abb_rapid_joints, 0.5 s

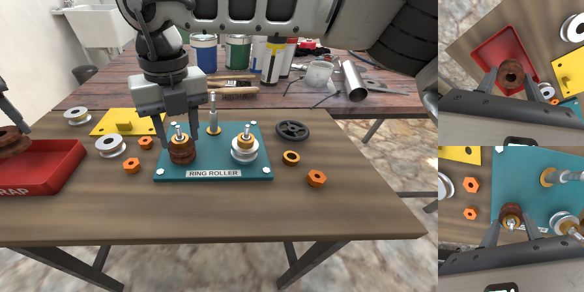R joints 109 1 -92 83 -70 90 -121, 391 77 873, 0 0 -100, 39 -92 0, 49. L joints 119 78 -99 106 -78 107 -104, 372 394 894, 0 0 -100, 73 -69 0, 56. Torso joints 221. Base. Head 0 43. Camera 123 0 1099, 73 0 -68, 0 -100 0
T_ROB_R: MoveAbsJ [109.5,0.5,-92.4,82.7,-70.4,90.5,-121.4], vmax, fine, tool0;
T_ROB_R: g_MoveTo 48.8;
T_ROB_L: MoveAbsJ [119.4,77.9,-98.8,105.5,-78.4,107.3,-104.4], vmax, fine, tool0;
T_ROB_L: g_MoveTo 55.7;
Set_torso [221.0];
Set_base [0.0,0.0,0.0];
Set_head [-0.1,43.1];

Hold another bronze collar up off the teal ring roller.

T_ROB_R: MoveAbsJ [109.1,0.8,-92.7,83.3,-70.8,90.0,-121.2], vmax, fine, tool0;
T_ROB_L: MoveAbsJ [118.7,81.8,-98.3,104.1,-80.8,108.3,-109.6], vmax, fine, tool0;
T_ROB_L: g_MoveTo 45.5;
